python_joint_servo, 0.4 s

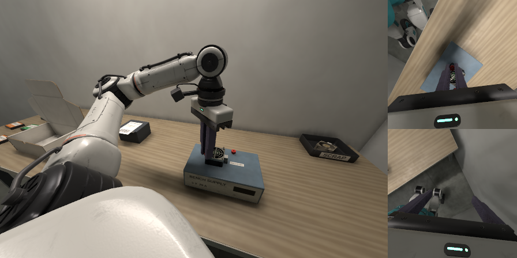R joints -15 142 39 82 -41 105 -155, 396 -314 306, 0 0 -100, 0 -100 0, 128. L joints 122 70 -94 121 113 -106 -135, 342 310 127, 0 0 -100, 13 99 0, 14. Torso joints 207. Base. Head 54 30. Camera 122 74 401, 50 70 -50, 81 -58 0
right.servo_j([-0.268, 2.481, 0.673, 1.432, -0.709, 1.839, -2.711])
right.gripper.move(0.128)
left.servo_j([2.127, 1.230, -1.648, 2.108, 1.965, -1.855, -2.348])
left.gripper.move(0.014)
torso.move(0.207)
base.move(0.000, 0.000, 0.000)
head.move(0.951, 0.528)

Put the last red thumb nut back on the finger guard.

left.servo_j([2.131, 1.226, -1.643, 2.102, 1.970, -1.861, -2.353])
left.gripper.move(0.030)
